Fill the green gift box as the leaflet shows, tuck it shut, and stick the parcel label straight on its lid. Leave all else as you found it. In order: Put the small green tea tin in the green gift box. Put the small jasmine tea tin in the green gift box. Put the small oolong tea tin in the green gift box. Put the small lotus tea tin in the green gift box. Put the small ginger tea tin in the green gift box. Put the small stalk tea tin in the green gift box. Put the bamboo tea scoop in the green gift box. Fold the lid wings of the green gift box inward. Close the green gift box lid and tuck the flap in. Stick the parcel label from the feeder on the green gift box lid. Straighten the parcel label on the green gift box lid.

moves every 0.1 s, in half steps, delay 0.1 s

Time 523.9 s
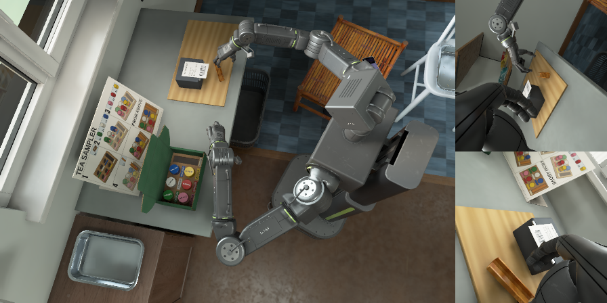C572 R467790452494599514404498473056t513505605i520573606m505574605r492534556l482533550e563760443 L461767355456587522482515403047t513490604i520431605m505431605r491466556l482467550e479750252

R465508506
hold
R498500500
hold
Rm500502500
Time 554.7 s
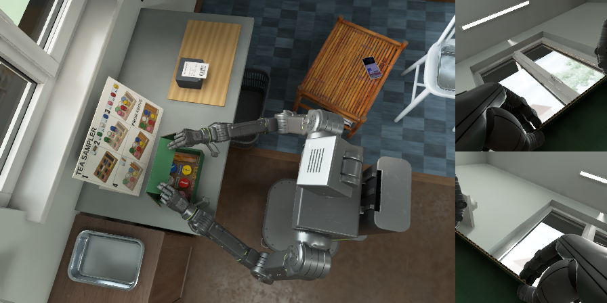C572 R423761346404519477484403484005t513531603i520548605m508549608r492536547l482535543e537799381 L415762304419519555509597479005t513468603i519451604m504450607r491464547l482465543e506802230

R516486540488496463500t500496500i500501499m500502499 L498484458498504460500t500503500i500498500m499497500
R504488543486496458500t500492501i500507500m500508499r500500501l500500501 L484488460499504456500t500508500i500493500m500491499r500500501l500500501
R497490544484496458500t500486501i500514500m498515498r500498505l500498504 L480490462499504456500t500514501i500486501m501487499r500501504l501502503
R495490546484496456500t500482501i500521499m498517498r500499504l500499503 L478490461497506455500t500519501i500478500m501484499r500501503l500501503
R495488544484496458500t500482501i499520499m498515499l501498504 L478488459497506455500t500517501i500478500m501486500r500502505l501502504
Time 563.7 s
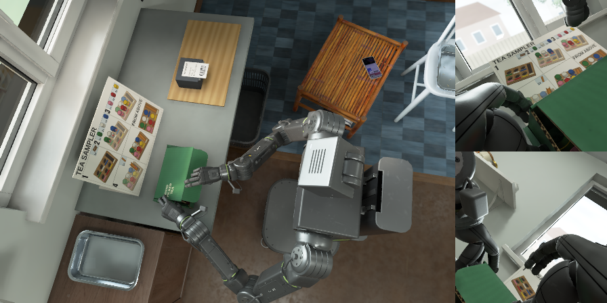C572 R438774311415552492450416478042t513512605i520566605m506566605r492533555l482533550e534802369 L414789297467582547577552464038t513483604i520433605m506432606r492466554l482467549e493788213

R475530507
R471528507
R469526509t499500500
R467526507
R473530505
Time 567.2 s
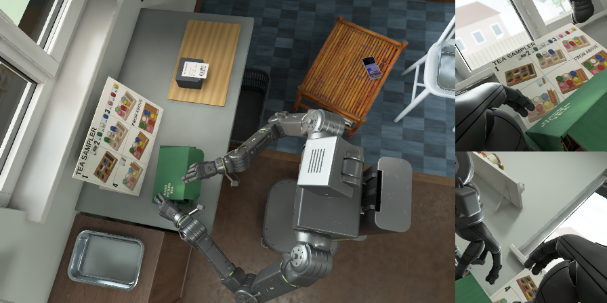C572 R437769314418555484450417474042t512512604i520566605m506567605r492533555l482533550e530798377 L412787298467582547578552464058t514492605i520422605m505422605r492467556l482467549e491788215

Lt499525494
Lt498523494
Lt498521495
Lt497520496
Lt498519497
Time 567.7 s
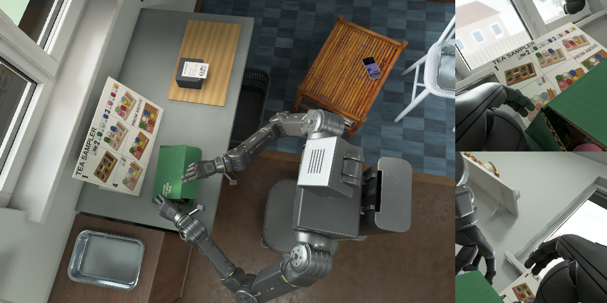C572 R436769314416552483453416474042t512512604i520566605m506567605r492533555l482533550e530798377 L412788298467582547578552464058t515492603i520422605m505422605r492467556l482467549e491788214

R502500498 Lt497519497
hold
hold
hold
R502510500 Lt496519498
R504520500
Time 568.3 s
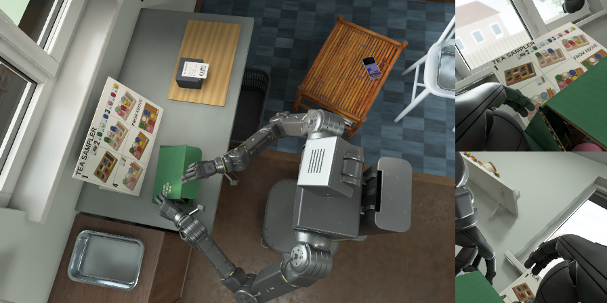C572 R437770314416552483453416474042t512512604i520566605m506567605r492533555l482533550e531799376 L413788298467582547578552464058t515492603i520422605m505422605r492467556l482467549e491788215

R504528498 Lt496519497
R504530498
R502532500 Lt496519497
R500532500
R494530501
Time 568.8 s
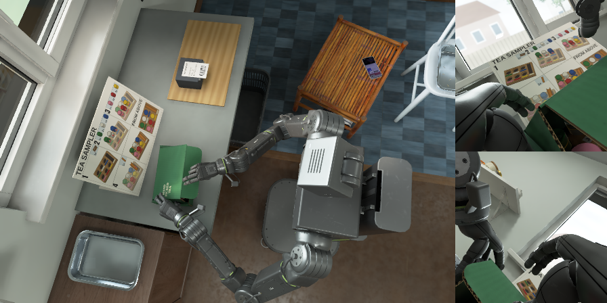C572 R437776314416552483453416474041t512513604i520566605m506567605r492533555l482533550e535801375 L413788298467582547578552464058t515492602i520422605m505422605r492467556l482467549e491788215

R488530501e504502498 Lt495518498
R482526502t501499501e496498498
R478520502t501498501e492498497
R476508501e484496496
R476494501e478492500
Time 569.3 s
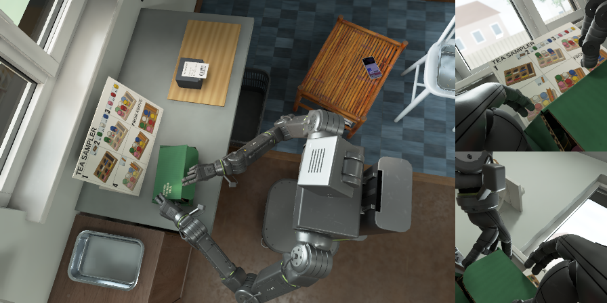C572 R433780314416552483453416474043t513511605i520566605m506567605r492533555l482533550e535801374 L413788298467582547578552464058t514492602i520422605m505422605r492467556l482467549e491788215

R478484502e476490503
R480480502e476490503
Re484492502
hold
Rt499503500 Lt496518498
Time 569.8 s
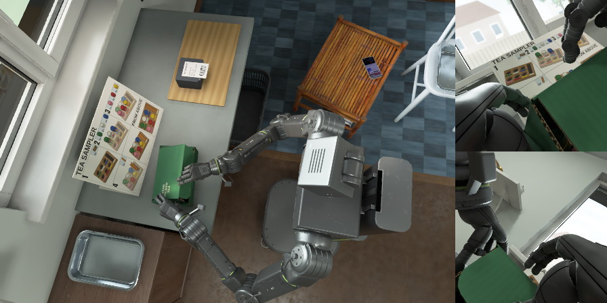C572 R430778314417553483452416474045t514509605i520566605m506567605r492533555l482533550e531799375 L413788298467582547578552464058t514492602i520422605m505422605r492467556l482467549e491788215

R498498500t498504499
hold
R496500500t498505499
R488506501
R482514502
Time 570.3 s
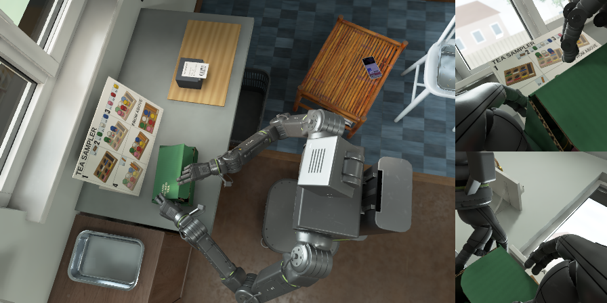C572 R430778314417553483452416474042t513512604i520566605m506567605r492533555l482533550e531799374 L413788298467582547578552464058t514492602i520422605m505422605r492467556l482467549e491788215

R482524502t499503500
R490534501
R500540500500500498500
R506538499503500494500t499499501
R510524501506502485500
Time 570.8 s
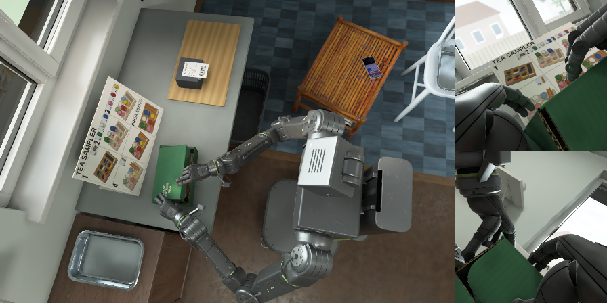C572 R429785314418555484451417473041t512514604i520567605m506567605r492533555l482533550e533801372 L413788298467582547578552464058t514492602i520422605m505422605r492467556l482467549e491788215

R510512503509504471500t499499501
R508502503512506461500t499499500
R506498503513506457500
R506496501515506455500i499497501
R506496499513506457500t500499500 Lt496518498
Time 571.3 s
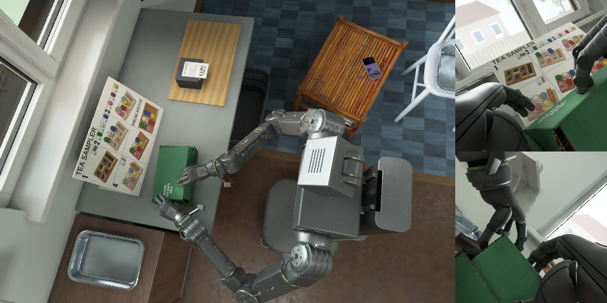C572 R430786315434574492430435470043t512513605i520570605m506567605r492533555l482533550e524794378 L413788298467582547578552464058t514492602i520422605m505422605r492467556l482467549e491788215

R506496499509502469500i499495500
hold
R502498500503500494500t501500500i500494499
hold
Ri500493499
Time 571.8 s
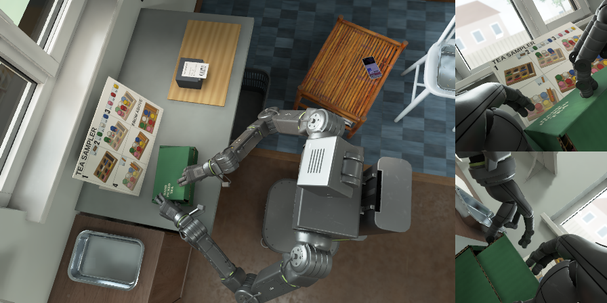C572 R431786315444583496422446469043t513512605i520569605m506567605r492533555l482533550e518791378 L412788298467582547578552464058t515492602i520422605m505422605r492467556l482467549e491788215

hold
L500506500
L500498498
Ri499494500 L500492496
L501490492
L501488490
